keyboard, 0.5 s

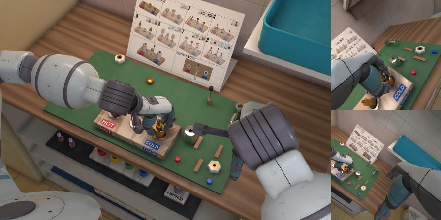R 168 678 403, 0 100 0, 39 0 92, 119, tips 21 -14 152, 30 130 154, 6 130 155. L -34 962 643, -1 100 0, -81 -1 -59, 26, tips 21 -35 152, 34 -82 154, 8 -80 153. Base. Camera 1043, -1 80 60, 100 1 0

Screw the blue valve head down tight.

L> d1 r1 s1 e41 x15
